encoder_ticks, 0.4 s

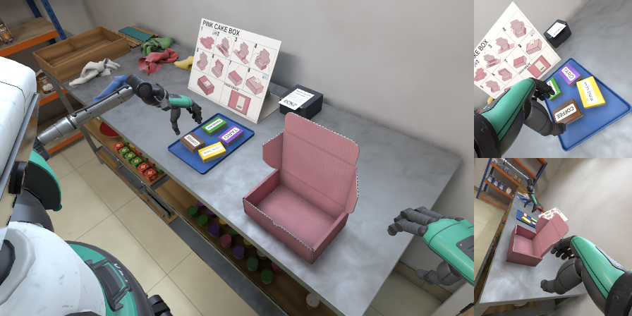R joints 22 61 -9 99 115 -67 -59, 480 -260 1015, 17 39 -90, 35 83 43, 62, tips 15 8 124, 21 85 125, 4 86 126, -12 86 121, -28 88 110. L joints 19 64 -12 90 64 -57 0, 526 454 900, -1 0 -100, -100 8 1, 68, tips 15 -6 125, 21 -88 126, 4 -88 125, -12 -89 121, -28 -91 109. Torso joints 288. Base. Camera 136 -258 1510, 45 55 -71, 70 -70 -10
2299,2740,1951,3179,3354,1283,1379,62,15,8,124,21,85,125,4,86,126,-12,86,121,-28,88,110,2267,2773,1914,3071,2779,1396,2053,68,15,-6,125,21,-88,126,4,-88,125,-12,-89,121,-28,-91,109,288,0,0,2048

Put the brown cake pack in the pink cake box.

2299,2740,1951,3179,3354,1283,1379,63,15,8,124,21,86,125,4,86,126,-12,86,121,-28,87,109,2271,2724,1884,3010,2758,1443,2009,68,15,-5,125,21,-88,126,4,-89,125,-12,-89,121,-28,-91,109,288,0,0,2048
